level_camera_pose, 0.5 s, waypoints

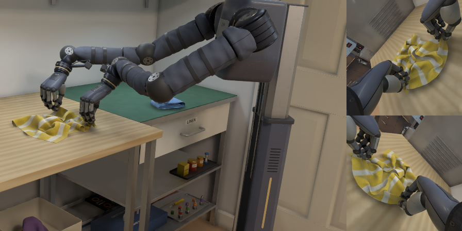R -411 495 1641, 0 100 -1, -37 -1 -93, 0, tips 15 33 123, 21 45 124, 6 45 124, -13 47 122, -28 49 109. L -258 493 1536, -1 100 -1, 82 1 57, 0, tips 17 -49 123, 26 -57 125, 4 -54 124, -12 -51 122, -27 -53 109. Base. Camera 1336, 3 28 96, 100 -9 0
R397624660500600499463499407000t500500500i500500500m500500500r500500500l500500500 L436623634499600499582501557000t500500500i500500500m500500500r500500500l500500500 B500500500

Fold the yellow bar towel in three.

R397623660t504533485i497482491m500492495l500501500 L436623634499600499583501556000t503470481i494518491m501508496r500499500
